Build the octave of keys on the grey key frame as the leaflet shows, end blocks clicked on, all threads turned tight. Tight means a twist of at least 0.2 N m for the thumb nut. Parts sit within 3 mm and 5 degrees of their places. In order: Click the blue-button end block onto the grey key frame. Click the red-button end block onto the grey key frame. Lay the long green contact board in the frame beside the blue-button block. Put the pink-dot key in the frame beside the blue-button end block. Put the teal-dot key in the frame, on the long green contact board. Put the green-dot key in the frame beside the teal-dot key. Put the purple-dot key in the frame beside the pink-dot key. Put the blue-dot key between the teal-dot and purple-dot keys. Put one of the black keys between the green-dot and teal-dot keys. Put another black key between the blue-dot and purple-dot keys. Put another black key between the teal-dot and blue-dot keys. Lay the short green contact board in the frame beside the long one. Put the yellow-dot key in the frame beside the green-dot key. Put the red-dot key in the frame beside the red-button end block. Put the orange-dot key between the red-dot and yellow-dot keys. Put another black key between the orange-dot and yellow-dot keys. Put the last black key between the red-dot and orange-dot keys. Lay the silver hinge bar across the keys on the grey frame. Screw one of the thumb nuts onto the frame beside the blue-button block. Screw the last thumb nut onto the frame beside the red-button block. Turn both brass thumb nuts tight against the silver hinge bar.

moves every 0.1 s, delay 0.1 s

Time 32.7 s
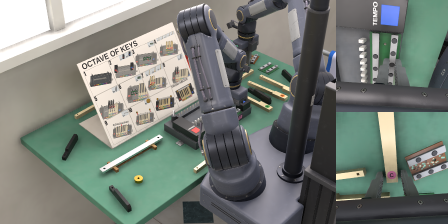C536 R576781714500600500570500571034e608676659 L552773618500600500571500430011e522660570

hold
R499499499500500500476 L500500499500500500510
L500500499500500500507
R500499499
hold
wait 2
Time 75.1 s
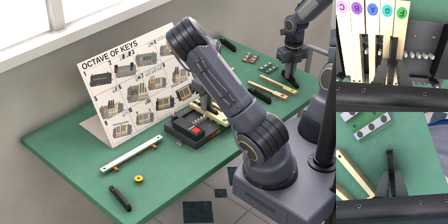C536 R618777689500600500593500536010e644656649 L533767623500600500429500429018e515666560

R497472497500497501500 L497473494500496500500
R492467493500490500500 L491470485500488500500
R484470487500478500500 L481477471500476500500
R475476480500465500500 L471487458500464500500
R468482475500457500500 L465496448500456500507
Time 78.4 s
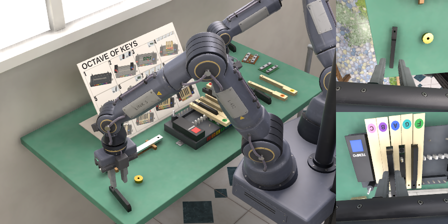C536 R543759632500600500429500430010e610667655 L466763525501600500583499556025e525654517

hold
hold
R501507500499500501500 L501509500499500501500
R501515499 L501520500
R501516499 L501527500
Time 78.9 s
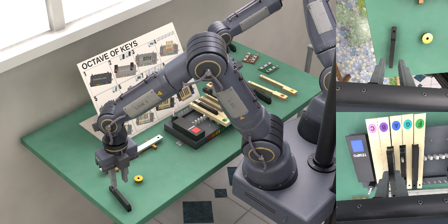C536 R543761632500600499429499430010e609668656 L466765526500600500583500556025e524655517

R501512499 L501529499
R501510500 L502525499
R501509500 L501517499
R501505500 L501508500
hold
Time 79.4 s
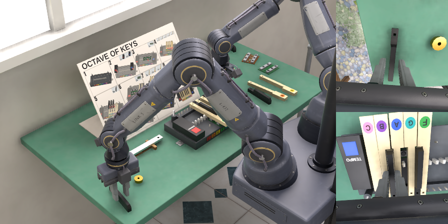C536 R543767632500600499429499430010e607670657 L466777525500600499583500556025e517659518

hold
hold
R501500500500500500510 L501499500500499501475
R501500500500500500507
L501499500500500500500
hold
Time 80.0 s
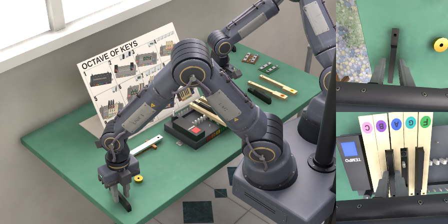C536 R543768632500600499429499430016e607670657 L466778525499600499582501557025e517659518

hold
hold
R502493500 L501493500
R502481501 L501481500
R506472506500504500500 L505470506
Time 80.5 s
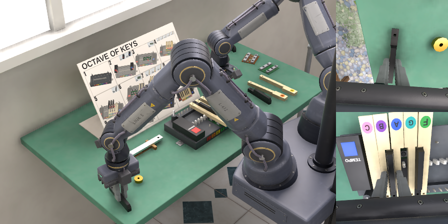C536 R543766632500600499429499430017e608668656 L466776525500600499582501557010e519658518

R514471516500510500500 L513464516500499500500
R525480530500518500500 L524467531500498500500
R536492543500526500500 L534475546500498500500
R543501551500531500503 L540483555500498500500
R547505555500533500500 L543487559500497500500
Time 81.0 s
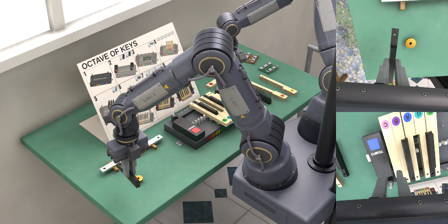C536 R554756646499600499411499454017e626661655 L477761540499600499581501559010e533651518

R547506556500534500500 L543488559501497499500
R545507554500533499500 L542489557501497499500
R545508554500533499500 L542490558501497499500
R546509555500534500500 L542491559501496500500
R545509555500533500500 L542492558500496500500
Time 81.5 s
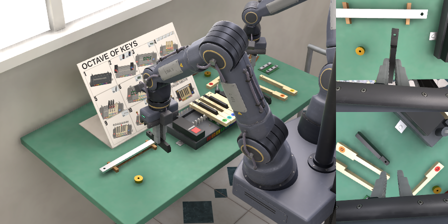C536 R578760676499600499401499514020e641659653 L499755572499600500578501563010e535649522

R545509554501533499500 L542494558500497500500
R543509551501531499500 L542495560501497499500
R537508544500527499500 L542495559501497499500
R528505533500521500500 L542495559501497499500e492507543
R519503522501514500500 L541496558501497500500e495509546
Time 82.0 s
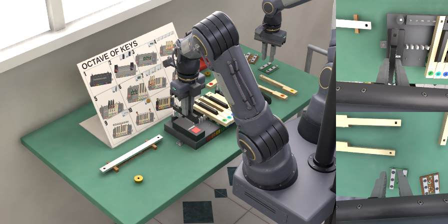C536 R598765700499600499420500560020e646662656 L518753599499600499574501567010e531650536

R511501512501508500500 L538502554501497500500
L535509549501497500500
L526516536
L513520519
L503517505
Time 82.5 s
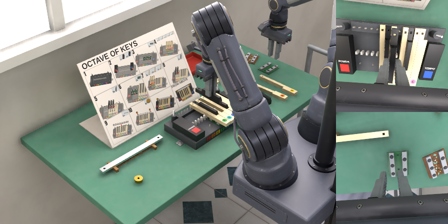C536 R604766707499600499430500571020e647663658 L538757627499600499571501571010e531656563

hold
R500499499 L499501498
hold
hold
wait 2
R499499497 L499500498
